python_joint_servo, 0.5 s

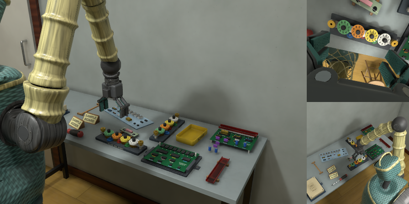R joints 165 7 8 135 -16 -31 27, 513 -187 165, 1 1 -100, -13 -99 -1, 112. Torso joints 547. Base. Camera -483 -908 715, 82 43 -38, 46 -89 0
arm.servo_j([2.880, 0.114, 0.144, 2.355, -0.276, -0.544, 0.473])
arm.gripper.move(0.112)
torso.move(0.547)
base.move(0.000, 0.000, 0.000)

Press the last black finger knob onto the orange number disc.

finish()
